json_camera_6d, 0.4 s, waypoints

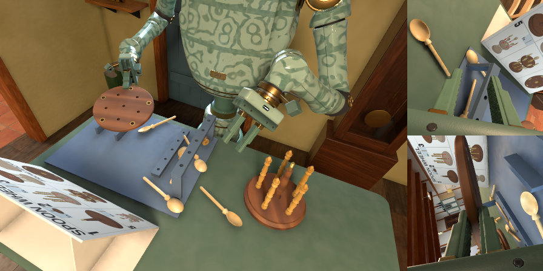R -267 -163 787, 10 83 -55, -5 56 83, 12. L 72 17 544, -58 80 13, -78 -51 -36, 34. Camera 581, 6 -72 -69
{"right": {"position": [-0.267, -0.163, 0.787], "rotation": [-0.993, 0.059, -0.101, -0.051, 0.556, 0.830], "gripper": 0.012}, "left": {"position": [0.072, 0.017, 0.544], "rotation": [0.223, 0.309, -0.925, -0.783, -0.508, -0.359], "gripper": 0.034}}

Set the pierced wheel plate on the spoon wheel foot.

{"right": {"position": [-0.229, -0.182, 0.755], "rotation": [-0.913, 0.265, -0.309, -0.070, 0.645, 0.761], "gripper": 0.000}, "left": {"position": [0.038, -0.023, 0.588], "rotation": [0.150, 0.535, -0.831, -0.469, -0.701, -0.537], "gripper": 0.034}}
